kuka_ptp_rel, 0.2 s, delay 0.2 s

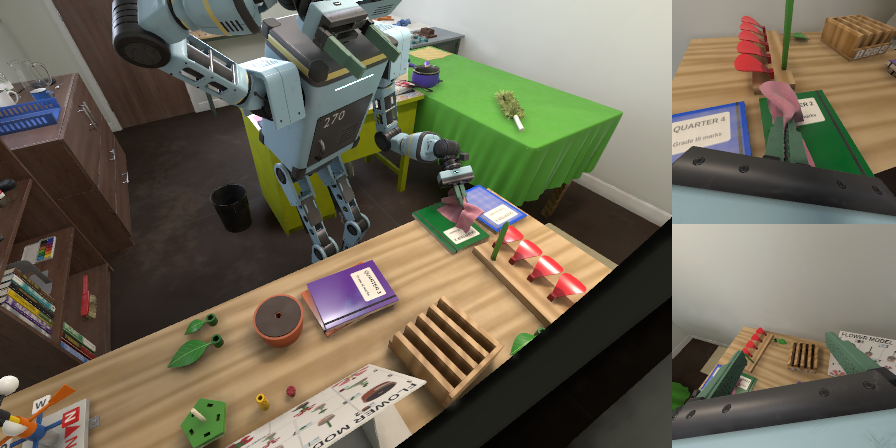R joints 26 127 36 120 101 -54 -135, 458 -281 628, 86 12 -50, 17 -98 6, 110. L joints 22 9 -7 112 33 -56 143, 523 154 84, 71 -47 -52, -62 -77 -15, 3. Torso joints 447. Base. Camera 819 -727 796, -53 49 -69, 71 71 -4

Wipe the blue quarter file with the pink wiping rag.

R: PTP_REL {A1 0.05, A2 -0.06, A3 -0.03, A4 0.04, A5 -0.01, A6 -0.02, A7 -0.01}
L: PTP_REL {A1 7.07, A2 -3.50, A3 2.77, A4 -7.49, A5 -7.93, A6 -4.29, A7 6.57}
L: GRIP(0.0)
